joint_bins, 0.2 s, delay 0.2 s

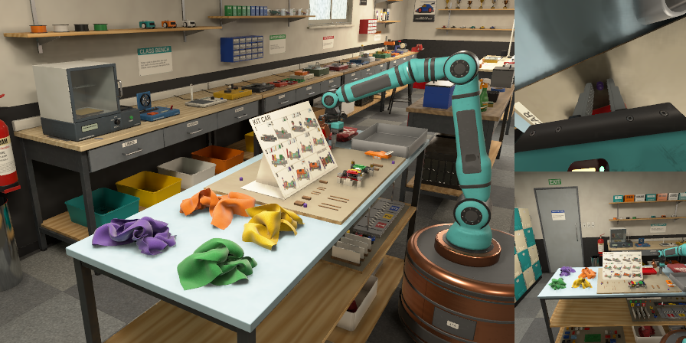R joints 37 8 105 0 67 -78, 580 -390 27, 0 0 -100, -66 75 0, 25. Base. Camera 1181 1577 618, -12 -93 -33, -99 13 0

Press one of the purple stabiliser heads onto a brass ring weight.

128 128 128 128 128 128 0 128 128 128
